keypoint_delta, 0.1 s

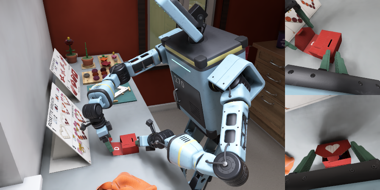R -178 806 950, 30 95 6, -23 1 97, 100. L -29 801 941, -53 60 60, 84 32 43, 15. Base. Camera 860, -1 49 87, 100 2 0

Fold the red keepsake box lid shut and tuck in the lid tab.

R514495503500500505502500497 L500504500498502497506505501 B500500500
